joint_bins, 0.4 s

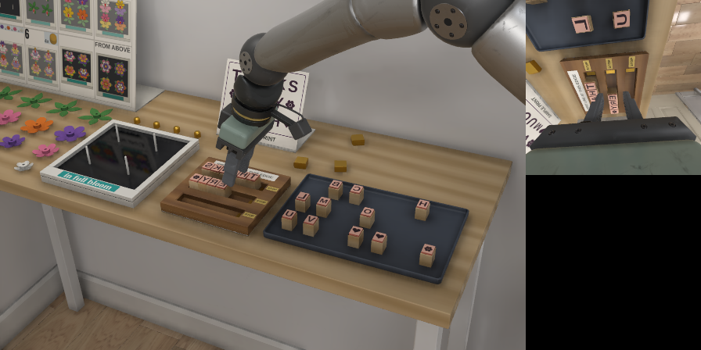R joints 1 48 -18 77 25 42 -28, 716 -126 72, 29 0 -96, 0 100 0, 35. Torso joints 471. Base. Camera 205 720 705, 40 -74 -55, -89 -45 -4

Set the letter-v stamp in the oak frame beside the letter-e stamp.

126 87 135 203 129 93 112 81 128 128 128 128
